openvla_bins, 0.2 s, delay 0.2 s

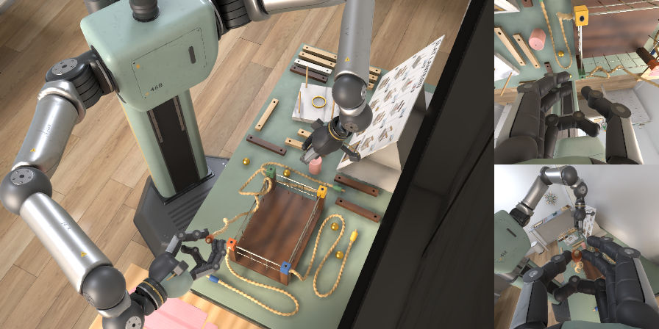R -83 160 1108, 62 -55 56, 70 71 -9, 11, tips 0 -15 145, 23 24 147, 0 13 148, -23 -21 97. L 164 -28 1431, -38 36 85, -56 64 -52, 15, tips 0 16 145, 23 -20 147, 0 -16 147, -23 22 98. Base. Camera 1442, -6 -52 -85

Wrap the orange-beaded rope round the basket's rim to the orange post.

128 128 126 128 128 128 0 128 128 128 128 128 128 128 128 128 128 128 128 128 128 128 128 128 128 29 128 128 128 128 128 128 128 128 128 128 128 128 128 128 128
